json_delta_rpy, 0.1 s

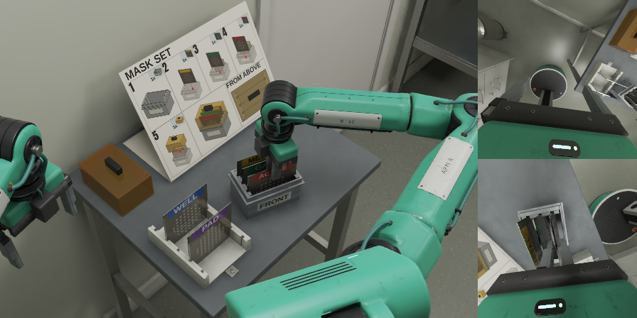R 397 -519 973, 0 0 -100, -85 53 0, 14. L 561 -37 1188, 0 0 -100, 0 -100 0, 110. Base. Camera 26 244 1954, 35 -57 -74, -85 -53 1

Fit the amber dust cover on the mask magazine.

{}
